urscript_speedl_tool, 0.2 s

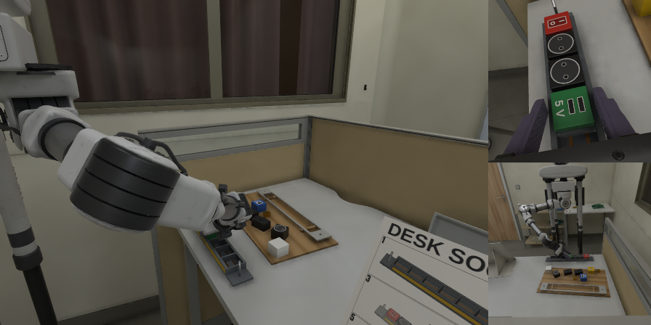R -103 436 719, -36 65 67, 88 1 47, 54. Base. Camera 480, 0 29 96, 100 1 0

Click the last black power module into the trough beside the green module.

speedl(in_tool([0.024, -0.001, -0.019, 0.00, 0.00, 0.00]), a=5)
rq_move(130)
set_base([0.000, 0.000, 0.00])
